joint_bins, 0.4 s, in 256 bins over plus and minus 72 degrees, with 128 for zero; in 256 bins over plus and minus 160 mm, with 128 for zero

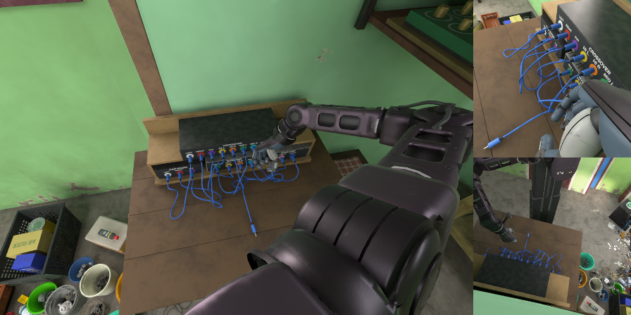R joints -29 79 5 103 99 -54 2, 315 -345 195, -44 37 -82, 90 20 -39, 10, tips 14 23 90, 14 55 92, 5 36 63, -9 34 56, -18 33 50. Torso joints 893. Base. Head -41 54. Camera 106 -52 745, 45 -38 -81, -65 -76 0

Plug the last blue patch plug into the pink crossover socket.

154 111 104 123 123 115 79 32 128 128 128 128 128 128 128 128 128 128 128 128 128 128 128 128 128 128 128 128 128
